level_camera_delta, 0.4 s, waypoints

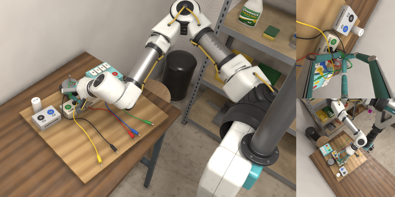R -192 840 758, -52 69 51, -50 -73 47, 11, tips 0 -23 200, 7 -1 196, -7 -1 196. Camera 1807, 10 74 67, 99 -13 0

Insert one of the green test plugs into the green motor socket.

R486529498500499501505t500500500i483499494m517499494
